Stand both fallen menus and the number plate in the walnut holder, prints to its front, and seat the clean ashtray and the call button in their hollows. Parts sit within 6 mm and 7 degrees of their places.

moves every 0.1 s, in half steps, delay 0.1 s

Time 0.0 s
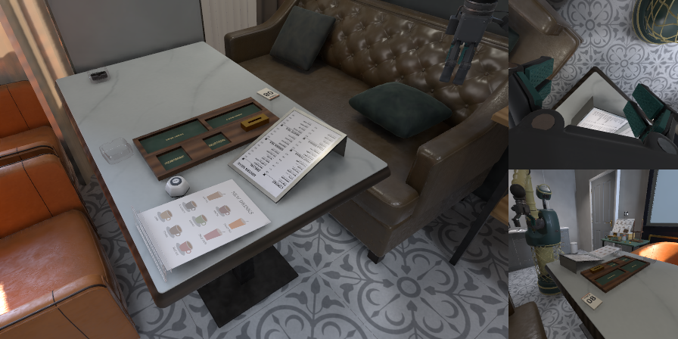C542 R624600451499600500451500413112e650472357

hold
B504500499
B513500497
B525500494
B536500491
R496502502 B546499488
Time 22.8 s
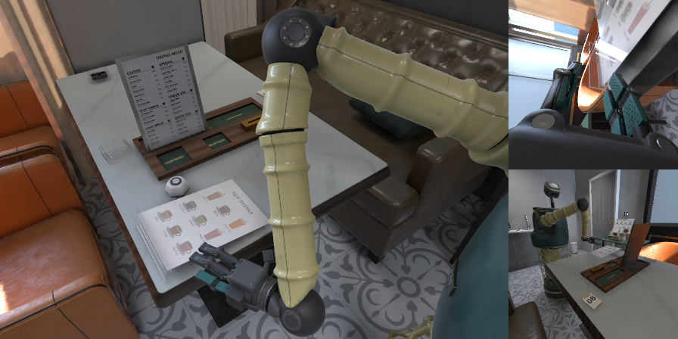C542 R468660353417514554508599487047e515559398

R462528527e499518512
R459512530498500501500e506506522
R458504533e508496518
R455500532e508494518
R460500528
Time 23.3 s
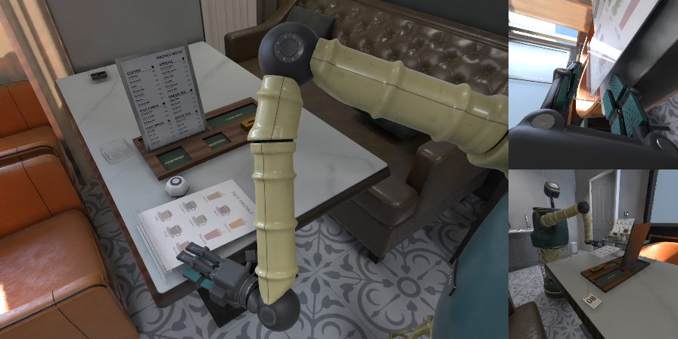C542 R458668361417512555506599487047e515564400

R477500517
hold
hold
R500500500500500500460
R500500500500500500460
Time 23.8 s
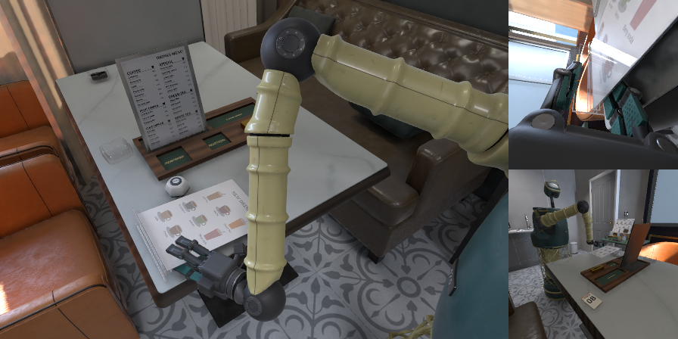C542 R452668364417513555507599487047e516563402

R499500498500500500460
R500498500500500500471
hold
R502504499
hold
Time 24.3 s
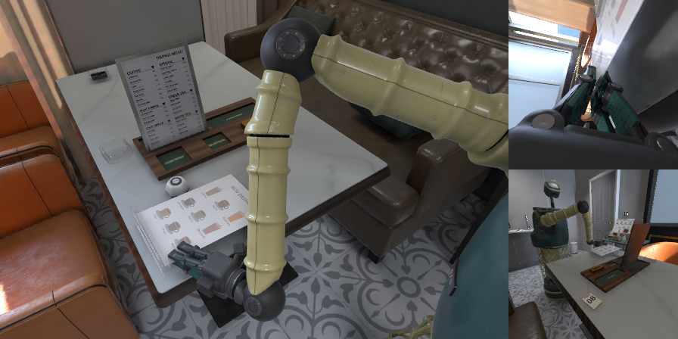C542 R452667365417510555504599488004e515564401

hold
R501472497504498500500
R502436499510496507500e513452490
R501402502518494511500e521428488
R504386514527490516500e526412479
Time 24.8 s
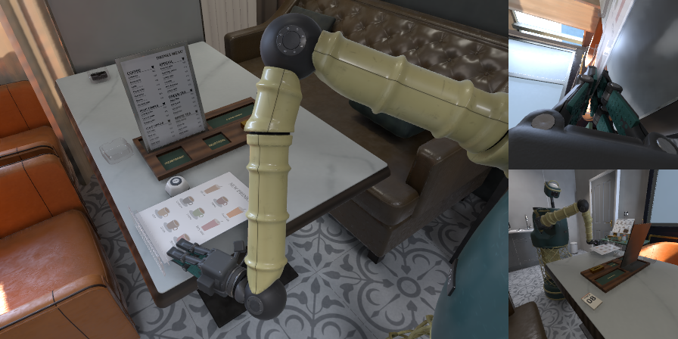C542 R452661364416506554502600491005e516559400

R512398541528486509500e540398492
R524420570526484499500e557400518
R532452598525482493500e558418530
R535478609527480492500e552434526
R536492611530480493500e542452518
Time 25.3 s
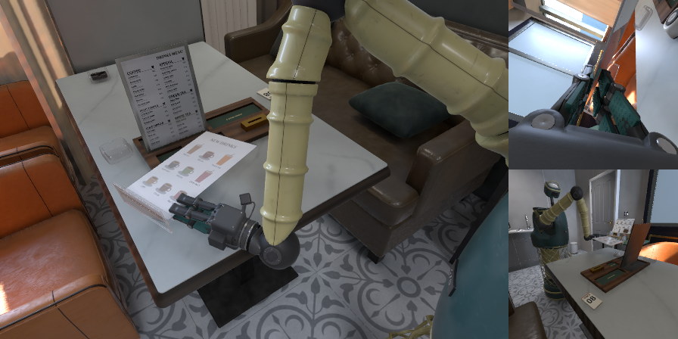C542 R457638379409493541498599512003e529534403

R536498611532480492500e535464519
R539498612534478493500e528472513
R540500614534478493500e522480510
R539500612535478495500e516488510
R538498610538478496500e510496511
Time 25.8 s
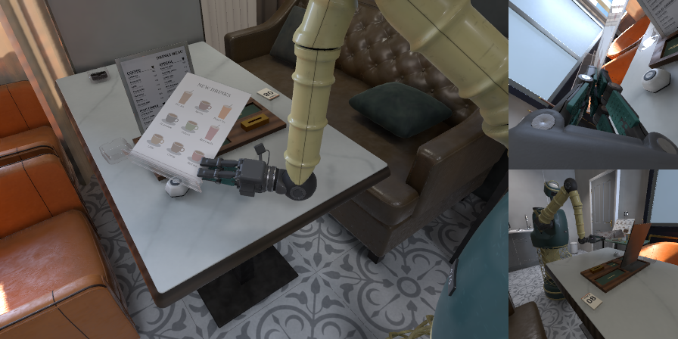C542 R466638406402493518500593538003e539523408

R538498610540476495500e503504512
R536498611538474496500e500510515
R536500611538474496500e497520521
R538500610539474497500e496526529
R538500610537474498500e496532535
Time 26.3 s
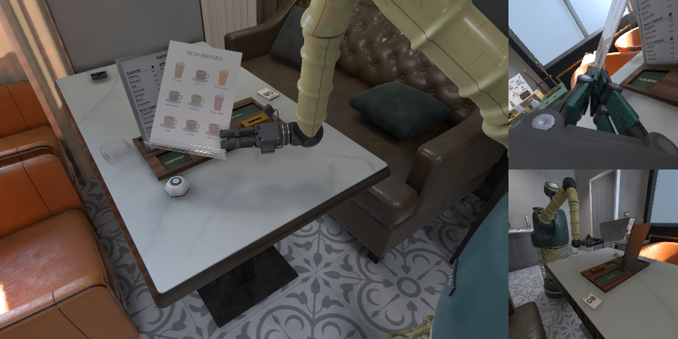C542 R478638440401500486490572569003e541524411

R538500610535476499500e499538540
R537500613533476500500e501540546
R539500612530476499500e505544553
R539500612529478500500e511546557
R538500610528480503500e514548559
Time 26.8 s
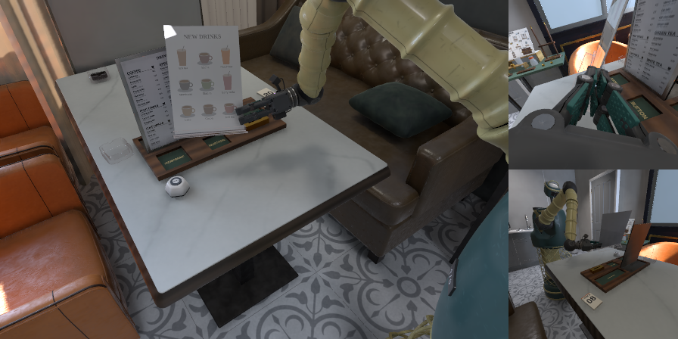C542 R488639471409514461471547584003e540534422

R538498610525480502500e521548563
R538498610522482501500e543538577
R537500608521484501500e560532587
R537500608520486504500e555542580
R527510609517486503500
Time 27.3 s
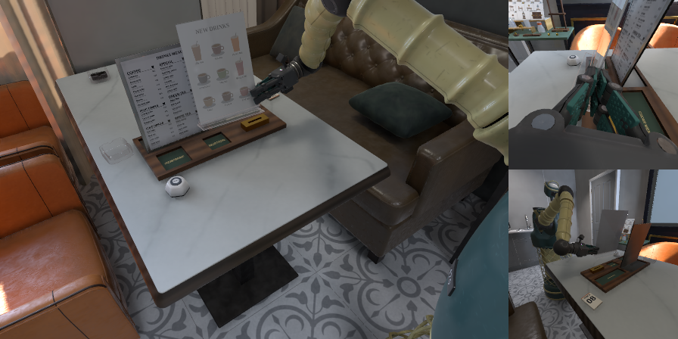C542 R498640499418526449456529585003e548546440

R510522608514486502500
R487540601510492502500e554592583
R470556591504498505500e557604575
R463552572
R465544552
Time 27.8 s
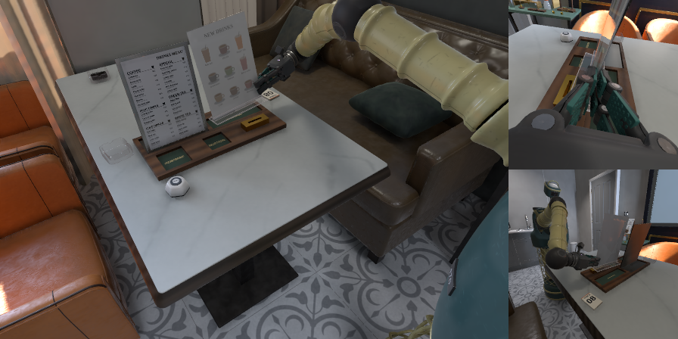C542 R500648531426534442444517581003e560570461

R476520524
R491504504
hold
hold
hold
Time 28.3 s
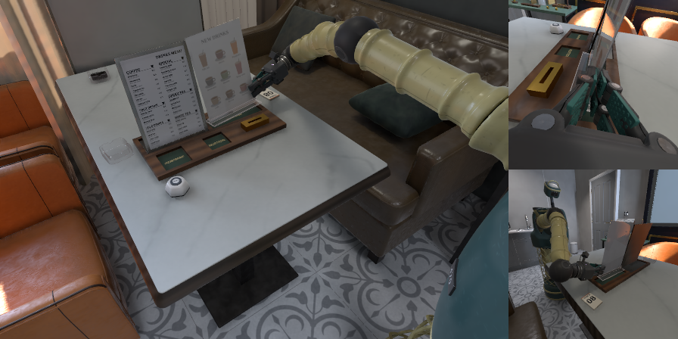C542 R495655538425534443444516582003e564584466

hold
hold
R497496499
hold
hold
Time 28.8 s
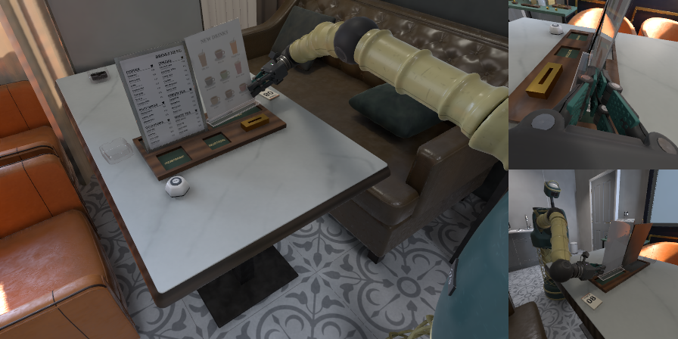C542 R495655538425533442444516581003e564584466

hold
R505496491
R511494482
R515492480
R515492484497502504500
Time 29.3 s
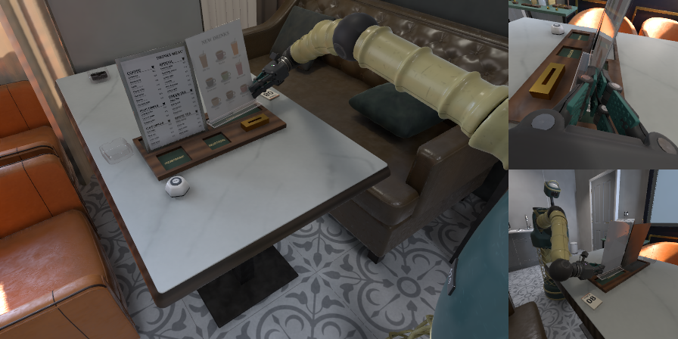C542 R496655536425533443445516582003e563582465

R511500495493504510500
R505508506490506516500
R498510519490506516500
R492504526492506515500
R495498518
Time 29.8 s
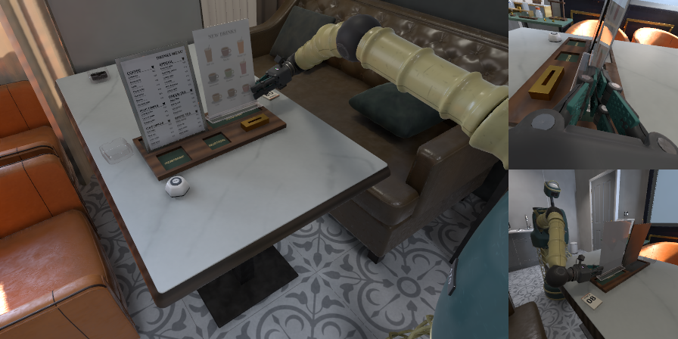C542 R497657538420523444447517583003e565583466

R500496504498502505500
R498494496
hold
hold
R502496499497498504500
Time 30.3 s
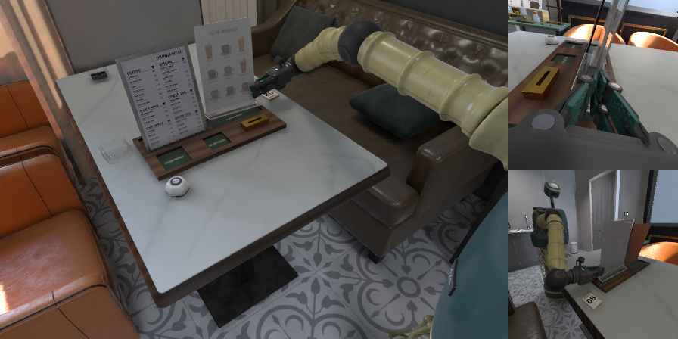C542 R496657539419520445448516584003e567587468

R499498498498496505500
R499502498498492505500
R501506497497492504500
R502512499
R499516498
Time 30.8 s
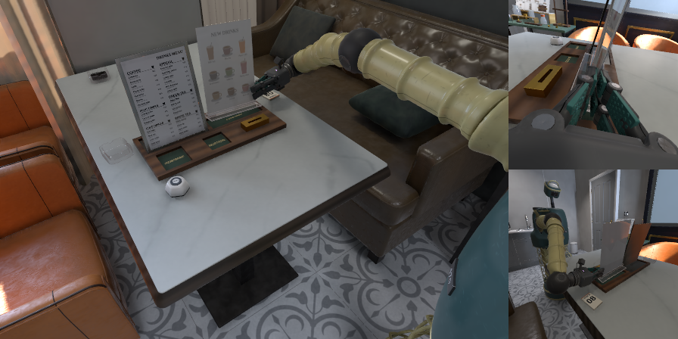C542 R497658539422519441443517581003e569592469

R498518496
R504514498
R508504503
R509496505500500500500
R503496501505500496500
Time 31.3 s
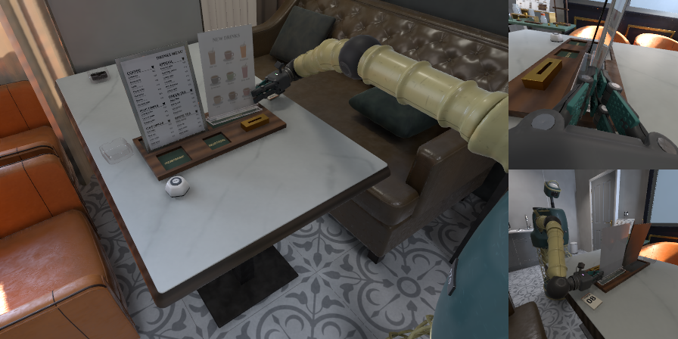C542 R497662540421518441443517581003e570597470

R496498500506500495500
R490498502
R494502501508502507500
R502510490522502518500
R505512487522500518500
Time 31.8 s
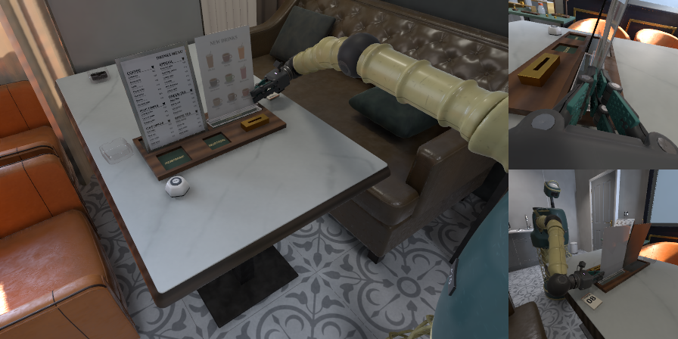C542 R497663540421524443444510582003e569596469

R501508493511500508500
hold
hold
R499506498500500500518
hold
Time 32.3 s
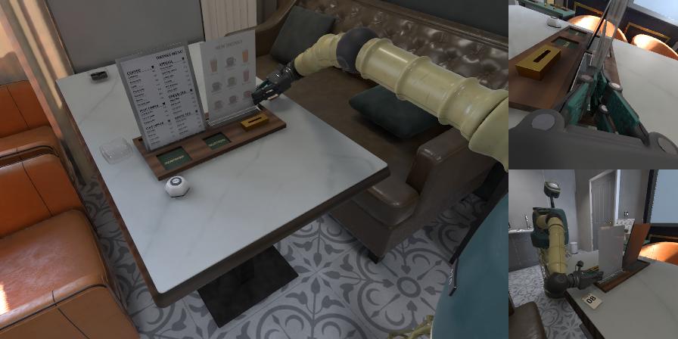C542 R497664539420524445443500582003e567592468

hold
hold
hold
hold
hold
R500498500
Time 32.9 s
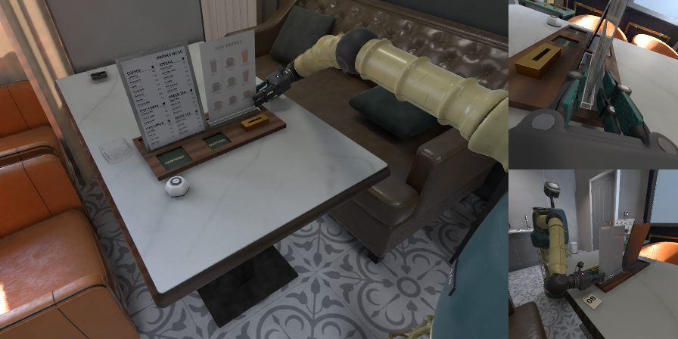C542 R497665539420524445443500582024e566592468

R503496501
R522488514
R542478529498502496500
R547478531495512476500
R539484526494524454500
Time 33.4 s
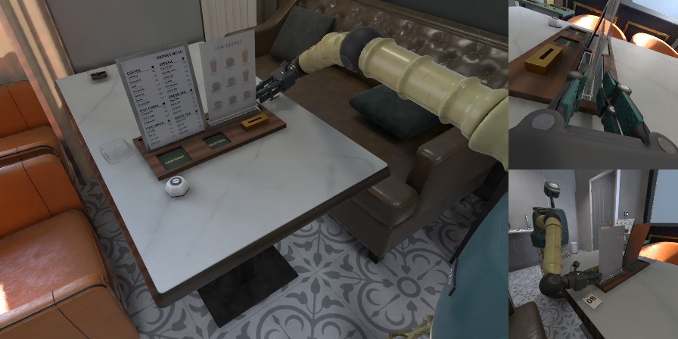C542 R503662544420527446445503583024e570592470

R526484519495534443500
R522484514495538438500e450416455
R517486512496542440500e450426449
R514490516498546444500e442446441
R513494518500550447500
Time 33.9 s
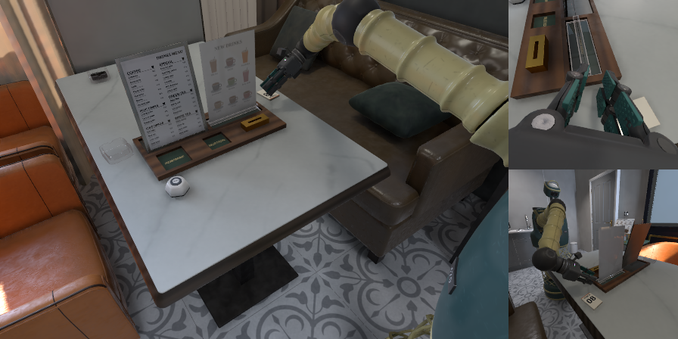C542 R510660549428561467480527594024e559570460

R515498524503554450540
R516498526505558454540
R510492522508558456540
R505492524512560459532
R501494530514560463500
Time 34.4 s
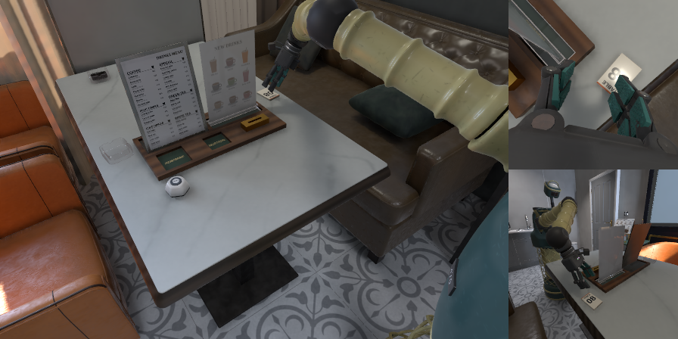C542 R514658556456590503545519587071e542564443

R501496530513552472500
R501498526512542479500
R500496513510524489500
R497498504
hold
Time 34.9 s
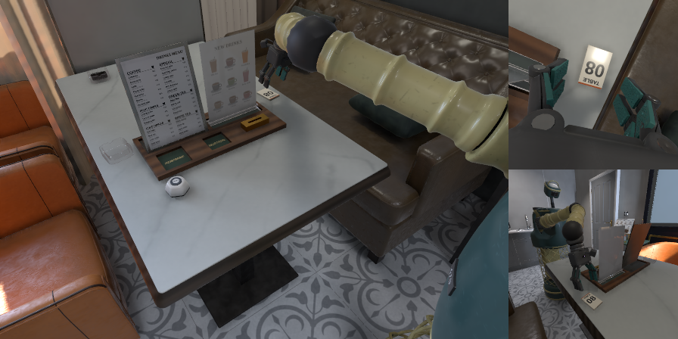C542 R514657562479595523575500566082e530572432

hold
hold
hold
R501498497
hold
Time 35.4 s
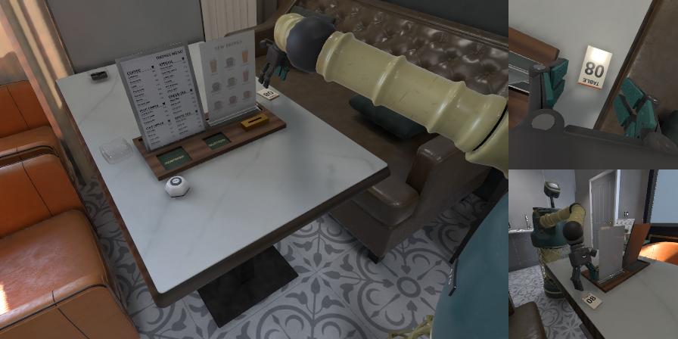C542 R514657562479595524575500566082e530573432

R502498499
hold
hold
R499498498
R496512502
R493538508499500498500
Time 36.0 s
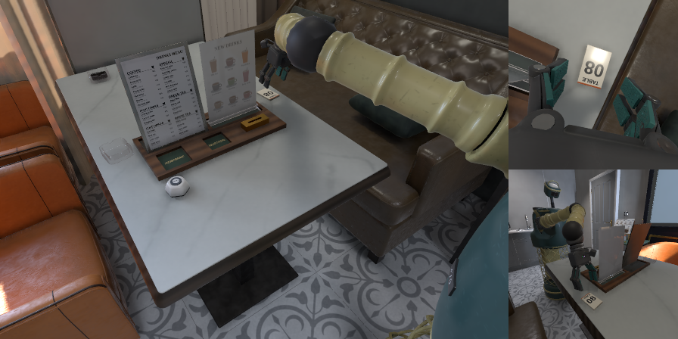C542 R515657562479595524575500566082e530573432

R493556512
R491562513500502500500
R492552511
R493536508
R495522504
